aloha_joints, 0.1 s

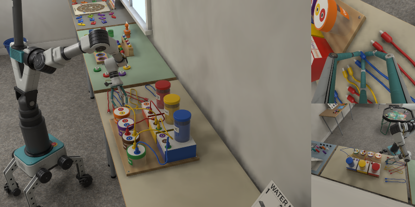R joints -25 127 4 115 -93 77 157, 363 -511 15, -25 -53 -81, 34 73 -59, 14, tips 0 -16 198, 11 6 197, -11 7 198. Torso joints 201. Base. Camera -836 -1927 1224, 61 58 -54, 67 -74 -3
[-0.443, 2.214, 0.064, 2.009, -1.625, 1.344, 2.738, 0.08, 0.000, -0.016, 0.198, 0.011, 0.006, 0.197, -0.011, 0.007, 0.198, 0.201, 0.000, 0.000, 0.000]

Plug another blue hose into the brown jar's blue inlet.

[-0.378, 2.210, 0.042, 2.020, -1.606, 1.369, 2.707, 0.00, 0.000, -0.002, 0.193, -0.008, -0.004, 0.190, 0.008, -0.005, 0.189, 0.201, 0.000, 0.000, 0.000]
